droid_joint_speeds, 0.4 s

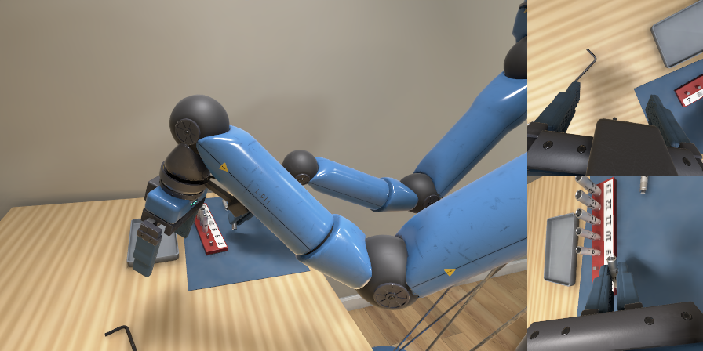R joints -34 24 85 -21 -76 -107, 632 64 65, 64 1 -77, -49 -76 -42, 11. L joints 10 33 96 0 -111 -5, 637 314 154, 29 5 -96, 9 -100 -3, 94. Torso joints 621. Camera 363 607 470, 32 -85 -42, -92 -39 8

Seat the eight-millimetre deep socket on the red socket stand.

[-0.06, -0.14, 0.01, -0.23, 0.54, -0.37, 1.00, 0.00, 0.00, 0.00, 0.00, 0.00, 0.00, 0.00, 0.000]
